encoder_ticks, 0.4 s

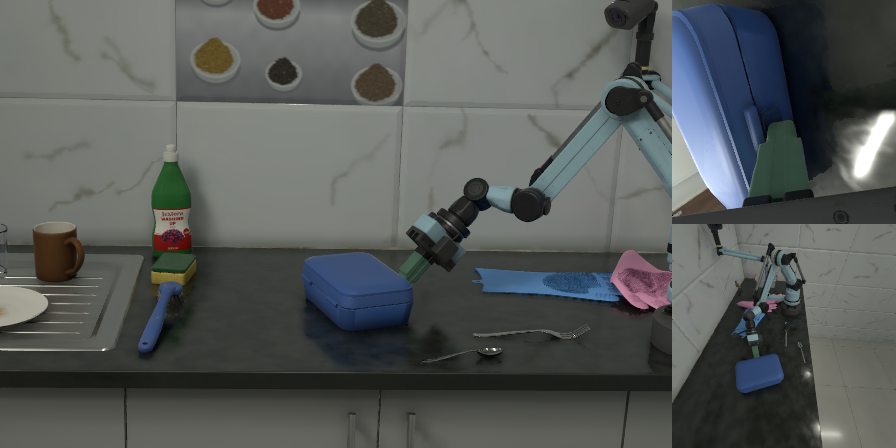R joints 34 42 144 38 65 -152, 483 -180 899, 66 23 -72, -68 -24 -70, 0. Camera 727 1696 1565, -6 -96 -28, -100 6 3
2431,2524,3692,2477,2790,322,0

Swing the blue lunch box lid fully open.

2395,2470,3570,2447,2780,364,1
